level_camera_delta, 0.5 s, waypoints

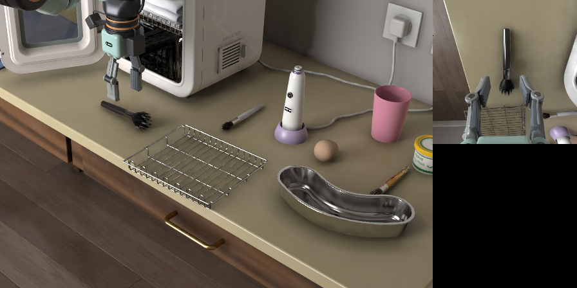R -160 701 1303, 0 100 0, 66 0 75, 50. Camera 778, 2 54 84, 100 -4 0

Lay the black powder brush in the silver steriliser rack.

R494555511501504500488
